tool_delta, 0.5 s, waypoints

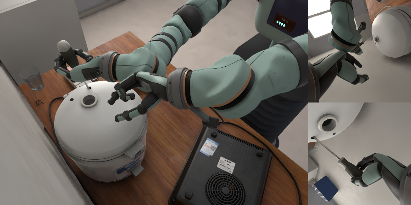R -199 389 422, -61 6 79, -77 15 -61, 23, tips 12 20 104, 20 56 105, 5 56 105. L -65 351 247, -81 47 -36, 41 0 -91, 15, tips 13 -20 104, 13 -59 105, 5 -37 62. Camera 778, 1 80 59, 100 -1 0

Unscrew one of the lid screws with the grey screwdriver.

R503491501477499503485t504516496i499492498m500494498 L500500500500500500499t500500500i500500500m500500500
